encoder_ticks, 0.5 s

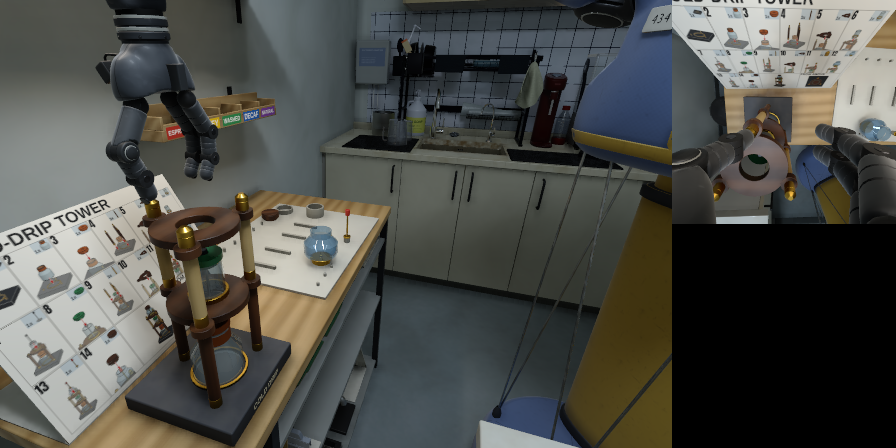R joints 108 2 -130 55 -69 36 -93, 988 -37 339, -2 -4 -100, -56 -83 5, 78, tips 0 -51 176, 15 50 178, -15 51 178. Torso joints 846. Base. Camera 873 518 492, -21 -89 -40, -97 23 1
3272,2071,564,2675,1260,2457,989,78,0,-51,176,15,50,178,-15,51,178,846,0,0,2048

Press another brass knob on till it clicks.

3270,2046,538,2650,1233,2482,970,82,0,-55,178,15,50,178,-15,51,179,846,0,0,2048
